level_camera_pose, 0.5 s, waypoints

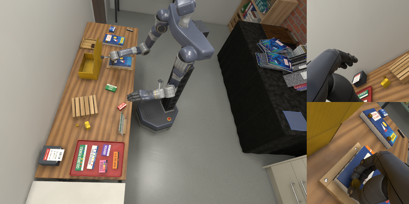R -215 1270 1192, 1 100 0, -21 0 98, 12, tips 19 33 124, 24 60 124, 5 60 125, -10 43 56, -22 42 51. L 22 993 624, -57 82 -6, 82 57 8, 96, tips 15 12 123, 21 -106 124, 4 -106 125, -13 -107 122, -28 -104 102. Base. Camera 1322, 12 85 52, 99 -14 0
R446818548501600500479500598012t500500500i500500500m500500500r500500500l500500500 L506748406443582494582557508096t500500500i500500500m500500500r500500500l500500500 B500500500

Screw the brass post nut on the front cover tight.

R446818548501600500479500598025t499493500i500508501m500508501r500499502l500499502 L505748406443582494582557508096
